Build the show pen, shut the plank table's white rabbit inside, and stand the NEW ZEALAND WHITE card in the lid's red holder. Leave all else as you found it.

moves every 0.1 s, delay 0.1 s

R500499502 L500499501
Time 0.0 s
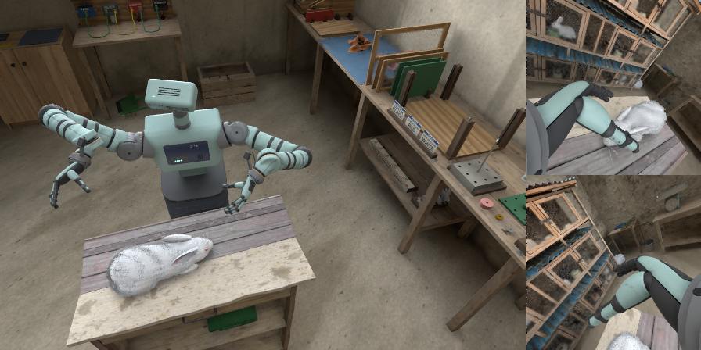C544 R355688424546531417411514456081t513490603i518589604m503590605e304681521 L468719448408539494485480597080t513510603i518411604m503411605e544739523

R499496502e502495502 L500496502e501494502
R499489503e505485507 L499489503e502481506
R499481504499500500500e508474510 L499481503499500500500e502471509
R499475504e509468511 L500476503e500467508
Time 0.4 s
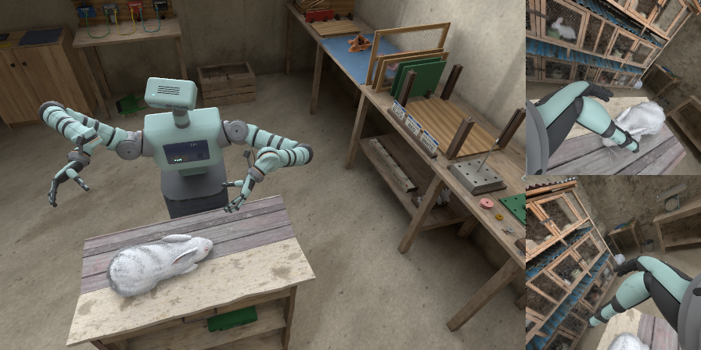C544 R355685424546531417411514456081t513490603i518589604m503590605e304678522 L468716448408539494485481597080t513510603i518411604m503411605e545735524

R499472504e511466510 L500472503e499466506
R500476502e510468508 L500475501e498471504
R500480500e508471505 L500480500e498476503
R500482499e507473504 L500482500e498478503
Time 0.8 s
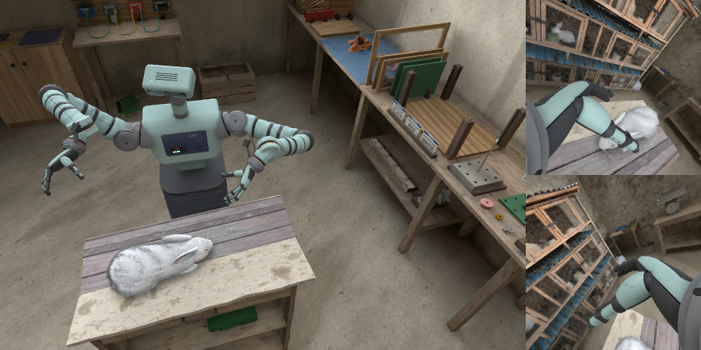C544 R355673425546531417411513456081t513490603i518589604m503590605e308664527 L468705449408538494486481597080t513510603i518411604m503411605e545720527

R499479500e507473504 L500479500e498476503
R499479501e506473504 L500480501e498476503
R500479502e506473504 L500479501e498476503
R500480501e507473503 L500480501e498477502
